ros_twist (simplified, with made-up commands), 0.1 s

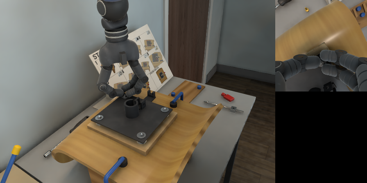R 489 -702 231, -1 0 -100, -100 -5 1, 0, tips 0 -13 159, 15 7 158, -15 12 160. Base. Camera 601 -107 625, -21 -81 -54, -95 29 -7

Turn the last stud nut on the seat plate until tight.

twist: {linear: {x: -0.018, y: -0.007, z: 0.002}, angular: {x: -0.08, y: 0.02, z: -1.80}}
gripper: {position: 0.000}
thumb: {thumb_x: 0.000, thumb_y: 0.000, thumb_z: 0.000}
index: {index_x: 0.000, index_y: 0.000, index_z: 0.000}
middle: {middle_x: 0.000, middle_y: 0.000, middle_z: 0.000}
cmd_vel: {linear: {x: 0.000, y: 0.000}, angular: {z: 0.00}}
